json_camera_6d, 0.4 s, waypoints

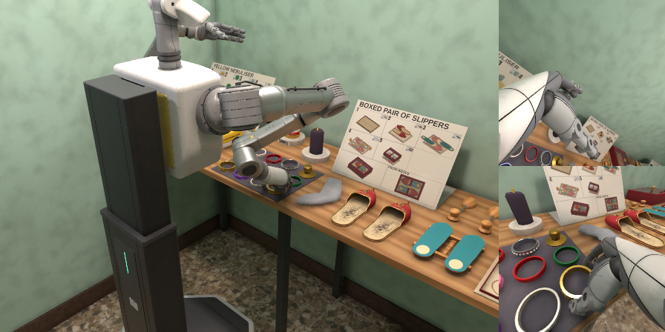R 101 76 1622, 1 48 87, 100 2 -2, 48, tips 11 7 134, 16 95 135, 7 47 80, -11 43 71. L -58 -491 1640, 86 36 -35, -47 30 -83, 104, tips 9 10 133, 25 -112 135, 6 -113 135, -11 -113 131. Base. Camera 857, -1 -88 -47
{"right": {"position": [0.101, 0.076, 1.622], "rotation": [0.030, -0.874, 0.484, 1.000, 0.022, -0.022], "gripper": 0.048, "thumb": [0.011, 0.007, 0.134], "index": [0.016, 0.095, 0.135], "middle": [0.007, 0.047, 0.080], "ring": [-0.011, 0.043, 0.071]}, "left": {"position": [-0.058, -0.491, 1.640], "rotation": [0.193, -0.882, -0.430, -0.467, 0.302, -0.831], "gripper": 0.104, "thumb": [0.009, 0.010, 0.133], "index": [0.025, -0.112, 0.135], "middle": [0.006, -0.113, 0.135], "ring": [-0.011, -0.113, 0.131]}, "base": [0.000, 0.000, 0.000]}

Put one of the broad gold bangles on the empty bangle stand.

{"right": {"position": [0.102, 0.068, 1.621], "rotation": [0.027, -0.875, 0.483, 1.000, 0.021, -0.017], "gripper": 0.030, "thumb": [0.012, 0.020, 0.134], "index": [0.017, 0.081, 0.135], "middle": [0.007, 0.047, 0.077], "ring": [-0.011, 0.043, 0.068]}, "left": {"position": [-0.058, -0.491, 1.640], "rotation": [0.193, -0.881, -0.431, -0.467, 0.304, -0.830], "gripper": 0.104, "thumb": [0.009, 0.010, 0.133], "index": [0.025, -0.112, 0.135], "middle": [0.006, -0.113, 0.135], "ring": [-0.011, -0.113, 0.131]}, "base": [0.001, 0.000, 0.000]}
